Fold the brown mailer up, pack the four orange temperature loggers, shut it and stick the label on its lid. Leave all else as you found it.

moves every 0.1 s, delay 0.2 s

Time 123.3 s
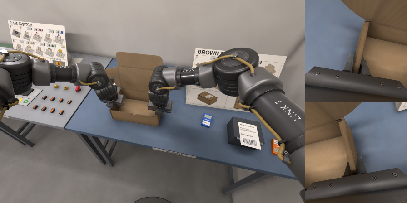C550 R509657365504596527599500483009e555560330 L451656376500593536598506484015e404559326 E502550

hold
L498520503
hold
hold
hold
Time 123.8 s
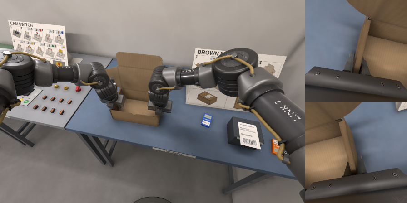C549 R509657365504596527598500483009e555560331 L451656375501594533599505484015e405559326 E502550

L498506503504500499519
L498494502502500499500
L500487502499500497500
L502485500496500496500
L502491499496500497500
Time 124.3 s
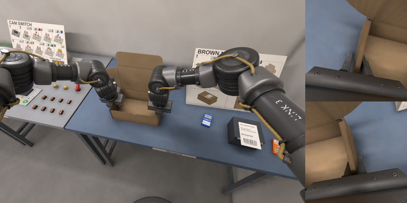C550 R509657364505596527598500483009e556559329 L451655374501595531599504484032e405558325 E502550

hold
hold
hold
hold
R500507501500501500525 L500486501
R500505501 L500470501
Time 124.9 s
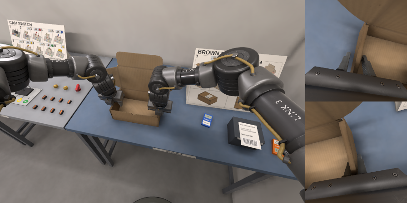C550 R509657364505596527598500483009e556559330 L451651374505596527599500484034e403555325 E502550

R500495501500500500500 L501458502
R500482502501499499500 L500457501
R500468502 L500470500
R500460500501500500500
R500455500
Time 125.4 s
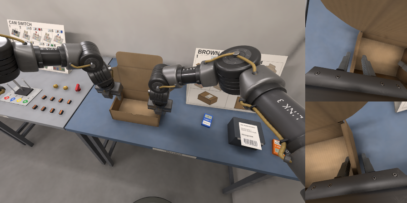C550 R509652364505596526599499483034e556555329 L451635374505596528599500484034e401544323 E502550

R500456500
R500471501
R500489500
hold
hold
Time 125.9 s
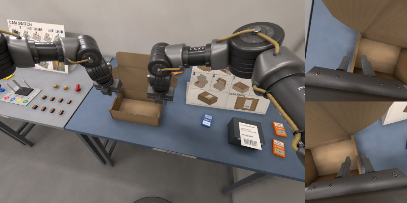C550 R509634364505596527599500483034e559544330 L451634374505596527599500484034e401544324 E502550

hold
hold
R500499499 L500499499
R501498498 L501499498
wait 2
L500500500
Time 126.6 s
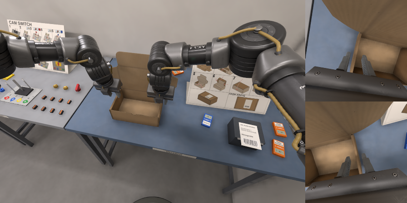C550 R510633364505596527599500483034e560543330 L452633373505596527599500484034e401544324 E502550

hold
hold
R502490492499499500500e502485499 L501486496498499500500e503487500
R505474480496497500500e508468497 L503464491496498500500
R511469464493496500500e515459495 L507449482494496501500
R516477450491495501500e522467495 L510446472492495501500e508458495
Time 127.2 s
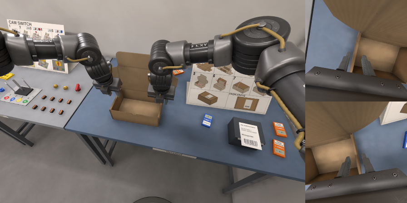C550 R511629360504597525599499485034e561537329 L452627371505597525599499485034e402539323 E502550

R519486442490494501500 L511449466490494501500e513448492
R519490441489494501500 L511450466489494501500e515445489
R518490441489494501500e522480494 L512451466488494502500e517447486
R518490441489494501500e520480493 L511451465489494502500e516453485
R518489441491495501500e520485493 L511450465491495502500e514454482
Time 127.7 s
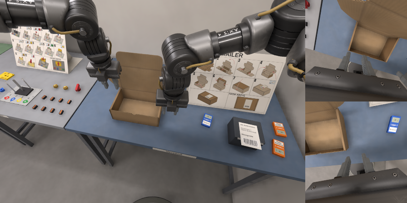C550 R519621333501600509600499495034e573525327 L457601357502600509600499495034e407514319 E502550

R518489441493497501500e518490495 L511449466494497501500e510455478
R514492456e510492496 L509463475e507466481
R507497478498499500500 L504482487498499500500
R501500495
hold
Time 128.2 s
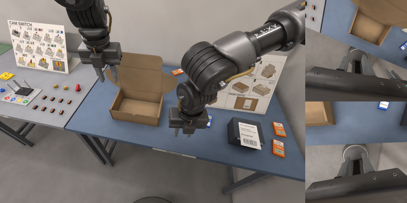C550 R527616311500600501600500500034e579520325 L462582344500600501600500500034e411497312 E502550

hold
hold
hold
R501499498 L501499498
R500499499 L501499499
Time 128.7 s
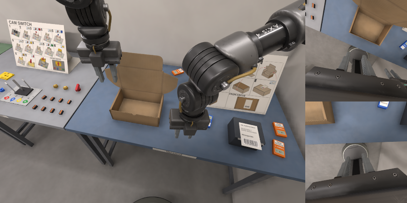C550 R527617311500600500600500500034e580520325 L462582343500600500600500500034e411496310 E502550

hold
hold
hold
R500499499
R500495499e500495500 L500495500e501495500
R500487500e500487500 L500487500e500487500
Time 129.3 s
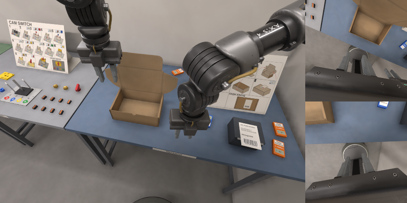C550 R527616310500600500600500500034e580519325 L463581343500600500600500500034e412496310 E502550

R500479500e500479500 L500478500e500479499
R500473500e501474499 L500473499e500475499
R500472499e501474499 L500472499e501475499
R500474500e500475499 L500474500e501475499
R500478500e499478500 L500478500e501478500
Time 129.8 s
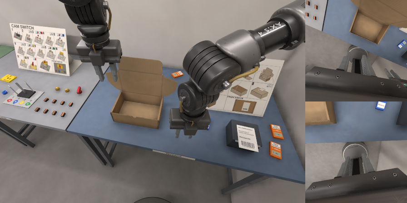C550 R527615310500600500600500500034e580519324 L463580343500600500600500500034e412495310 E502550

R500484500e499483502 L500484500e500481502
R500492500e498491502 Le500489503
hold
hold
hold
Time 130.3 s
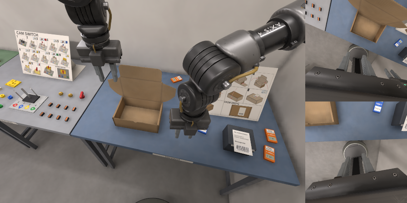C550 R527616310500600500600500500034e579520325 L463582343500600500600500500034e412496310 E502550

hold
hold
B503500497
B512500488
B525499476
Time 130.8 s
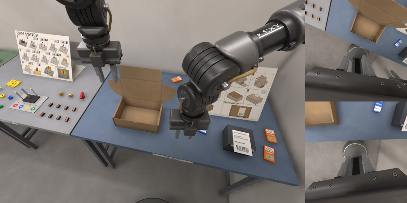C550 R527616310500600500600500500034e579519325 L463581343500600500600500500034e412496310 E502550

L503501505 B538499466
B549499458
B556498450
R501501502 L501501502 B561497442
R502500499 B562497441
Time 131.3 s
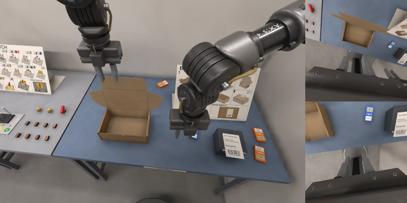C550 R527616310500600500600500500034e580519324 L463581343500600500600500500034e412496310 E502550

B559498443
B554498447
B546498453
B535499463
B523500476
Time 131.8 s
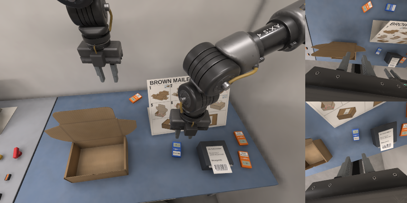C550 R527617310500600499600500500034e580519323 L463582343500600500600500500034e412496309 E502550

L498498495 B510500490
R497497495 B502500501
R497498496 L497498495 B499500511
B499500521
L499500501 B500500531
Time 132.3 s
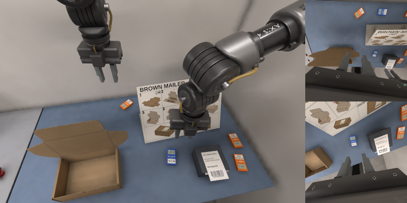C550 R527616310500600500600500500034e580520325 L463581343500600500600500500034e412496311 E502550

L499501502 B500500540
R499500501 B500500550
B500500558
L497499498 B500500564
B500500571
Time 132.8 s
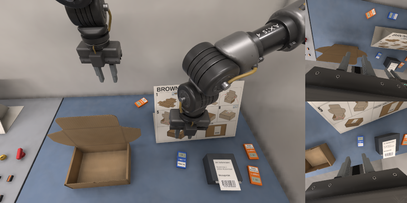C550 R527616310500600500600500500034e579520324 L462581343500600500600500500034e411496310 E502550

R499500500 B500500575
L500500500 B501500577
B501500579
B500500581
B500500582
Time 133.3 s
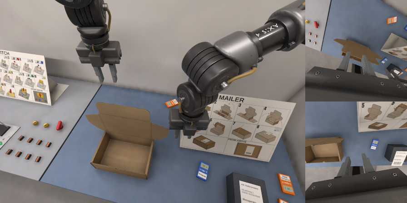C550 R527616310500600500600500500034e579519324 L462581343500600500600500500034e411496310 E502550

B500500579
B500500577
B500500572
B501500566
B501500559
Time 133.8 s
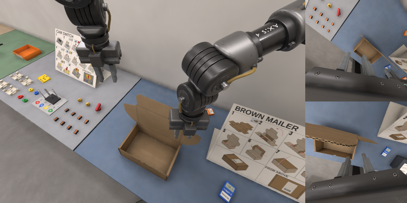C550 R527616310500600500600500500034e579520325 L462581343500600500600500500034e411496310 E502550

B500500553
R501500500 B500500544
L501500499 B500500534
B500500525
R502500500 L503500500 B500500515
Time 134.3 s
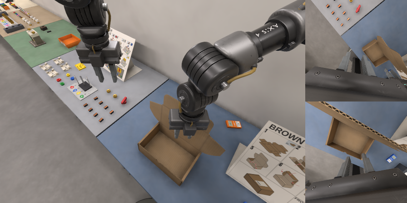C550 R527616310500600500600500500034e580520325 L462581343500600500600500500034e411496310 E502550

hold
R502500500
hold
hold
hold
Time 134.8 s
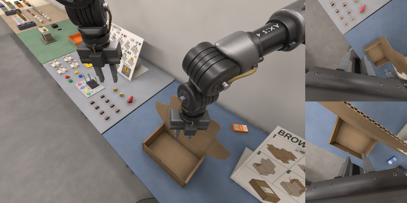C550 R527616310500600500600500500034e580520325 L462581343500600500600500500034e411496310 E502550

hold
E490502
E467505
E434509
E401514
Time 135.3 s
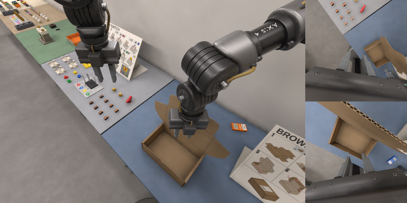C550 R524616311500600500600500504034e576519328 L458581341500600500600500504034e408496306 E499550

E377517
E367519
E371518
E390515
E422511
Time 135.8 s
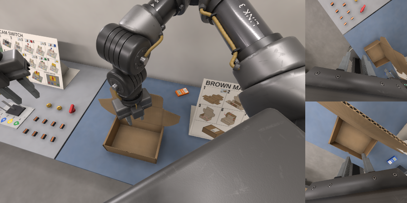C554 R479615312500600500583500555034e515518353 L407580304500600500583500555034e383495248 E468555

hold
hold
hold
hold
hold
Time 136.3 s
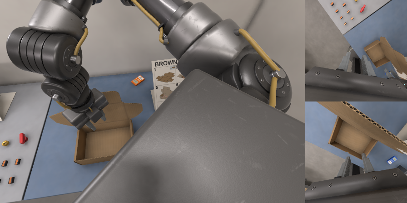C557 R454614301500600500560500580034e474517351 L389579269500600500560500580034e384494208 E449557

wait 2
R502475506500501500529
R505451512500504500500
R509440522501513500500
R513447531502523499500
R514465545502528499500e549477518
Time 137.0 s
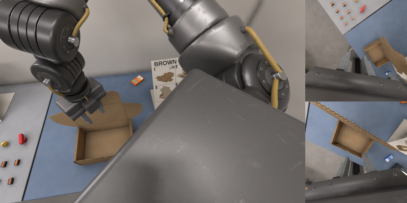C557 R455599306500600500566500575054e484506354 L389579268500600500560500580034e384494208 E448557

R512485556502529499500e547487519
R510504562502528499500e540498519
R509516562503528499500e530509519
R509524560504528499500e522520520
R508529558504528499500e516525519
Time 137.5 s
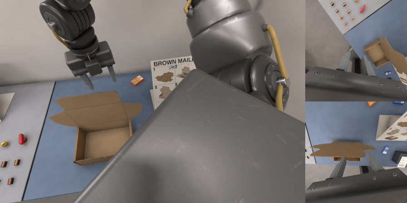C557 R460591329502600503592497540063e502500362 L389579268500600500560500580034e384494208 E448557

R508533557504528499500e513527518
R509536556505528499500e510528516
R509539553505528499500e507529514
R510541551506528499500
R510543550506528500500
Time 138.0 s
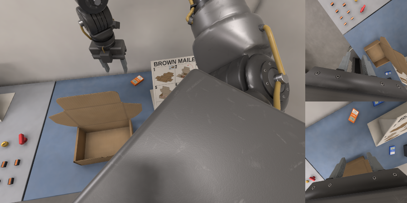C557 R464607358506600507599494491063e511512372 L389579268500600500560500580034e384494208 E448557

R511545548507528500500
R511547545507527500500
R511548543507526500500
R511550542506520500500
R510551541505513500500
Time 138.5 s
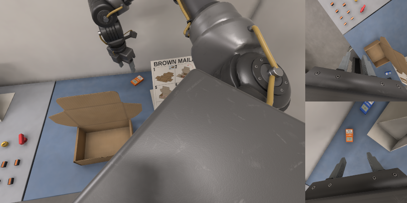C557 R469632385512598513581497441063e512531378 L389579268500600500560500580034e384494208 E448557

R509553536503506500500e498547503
R507552530e499550501
R505535517e501535500
R501515506
hold
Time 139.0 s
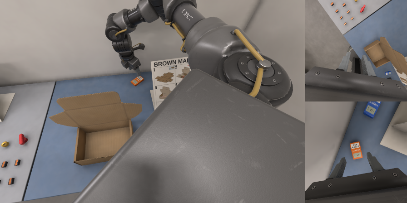C557 R473655401515598514573499431063e511549379 L389580268500600500560500580034e384494208 E448557

hold
hold
hold
hold
R499501501
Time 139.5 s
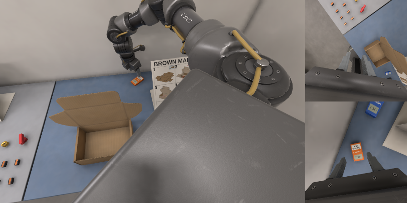C557 R473656401514598515573500432063e511553379 L389579269500600500560500580034e384494208 E448557

R498501500
hold
R499500500
hold
hold
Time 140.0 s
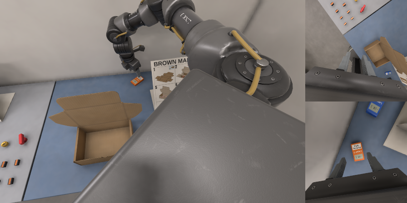C557 R473656402514598515573500432063e510553379 L389579268500600500560500580034e384494208 E448557

R504514499500501500500
R506527499
R505536499
R502534500
R501527500
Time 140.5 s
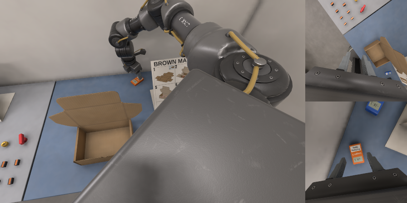C557 R474665402514598515573500431063e509559378 L389579268500600500560500580034e384494208 E448557

R500516500500500500475
R499507499
R500503499
hold
hold
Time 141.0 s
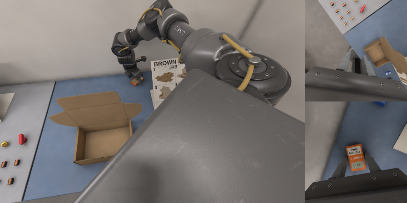C557 R474673401515598515573500431044e507565376 L389579268500600500560500580034e384494208 E448557

hold
R500501500500500500494
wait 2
R500474496
R501449489
R501437477
R504442463
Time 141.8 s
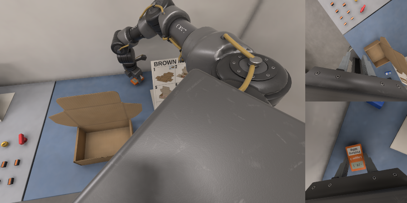C557 R474667400514598515573500431043e509563376 L389579268500600500560500580034e384494208 E448557

R505447454498499500500
R505453449496498500500e511463502
R504457445489494500500e508463500
R505459441483490499500e506462498
R507459439481488497500e504466497
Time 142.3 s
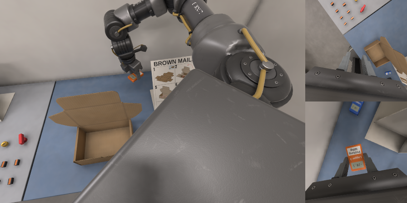C557 R477638377513599510575497434043e519540381 L389579268500600500560500580034e384494208 E448557

R510458440484487494500e494467494
R511459441487487492500e485464490
R512459442489486490500
R513459442491486489500e474462483
R514459443494486489500e470461479
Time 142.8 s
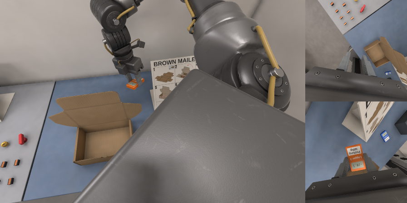C557 R482618348524597489586474456043e515523377 L389579268500600500560500580034e384494208 E448557

R513463442496486489500e464466476
R508470440497486490500e457475474
R495488441498486492500e441489467
R480506444499486495500
R467524451501485498500
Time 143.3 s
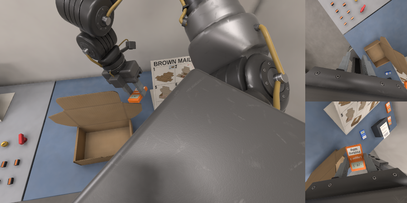C557 R487603322540591492588459477043e501510368 L389579268500600500560500580034e384494208 E448557

R459535460502485503500
R455543468504485509500
R454545473505485515500e451526455
R452548477507484522500
R450548481508484526500
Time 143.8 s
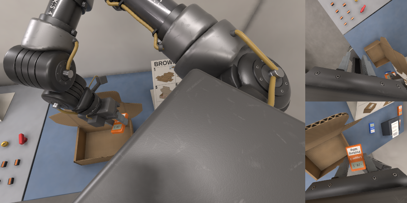C557 R467620300535593508594465501043e464521341 L389579268500600500560500580034e385494208 E448557

R450550488507486525500
R452552496505490521500
R462555505503495513500
R473560511
R484564511e504565506
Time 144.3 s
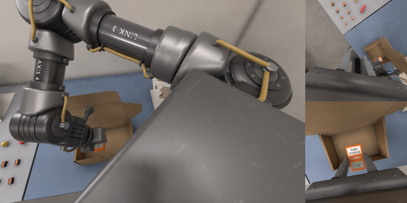C557 R444646294498598520598498519043e451540327 L389579269500600500560500580034e384494208 E448557

R493563508e509566507
R499548504e509550505
R500527502e507529503
R500510501
R501503500
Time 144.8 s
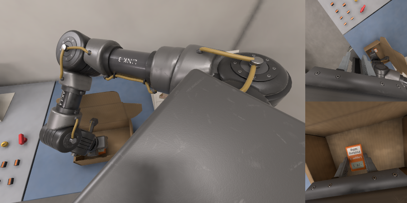C557 R440672297496598520598500519043e454566329 L389579268500600500560500580034e384494208 E448557

hold
hold
hold
R500501501500500500512
hold
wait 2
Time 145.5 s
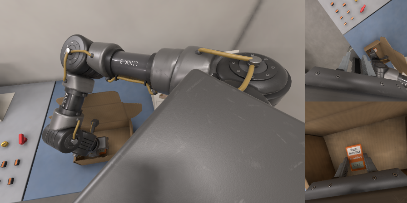C557 R440673297496598520598500519053e454567329 L389579268500600500560500580034e384494208 E448557

R501486499
R501461498
R506442497
R514438495e494441501
R527442494499503495500e497439498
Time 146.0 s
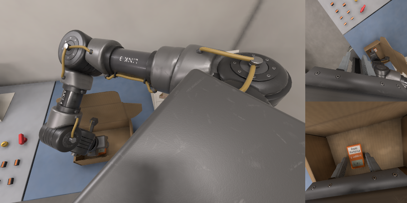C557 R440663297496598520598500519055e454557331 L389579268500600500560500580034e384494208 E448557

R539446492497508486500e502447501
R547450493495515477506e509457510
R551451498494520472500e516465519
R550450504494522473500e523470528
R548449511496522476500
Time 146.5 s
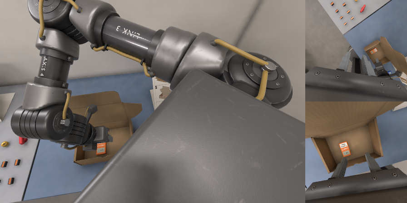C557 R454638294513598517598485509057e454536332 L389579269500600500560500580034e384494208 E448557

R544448518498521481500e535468535
R541449523499520486500e542459531
R539450527500520490500e552457534
R538453533502520494500e562463537
R534463542503520497500e568473538
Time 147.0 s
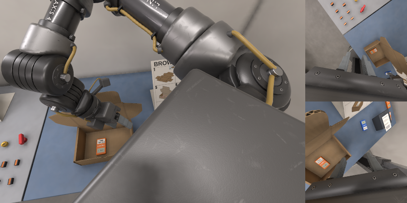C557 R477612301550587499584452477061e469519348 L389579268500600500560500580034e384494208 E448557

R528478552504519500500e569484535
R518498557504519502500e561499531
R507517558505519504500e549514528
R499531557507519506500e537522523
R495538554508519507500e529525519
